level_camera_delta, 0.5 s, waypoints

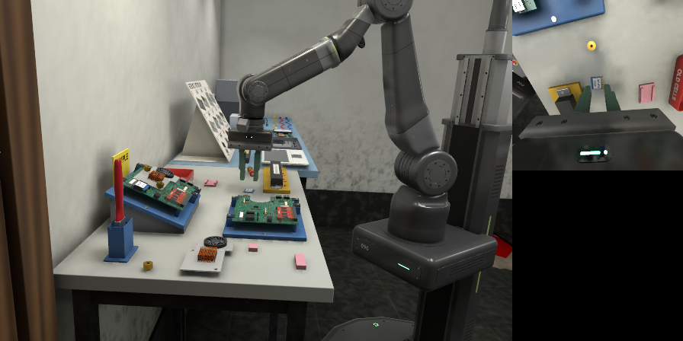R -7 266 1032, 0 100 0, -99 0 14, 24. Camera 309, 1 24 97, 100 -4 0

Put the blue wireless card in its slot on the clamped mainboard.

R502530500500503500500
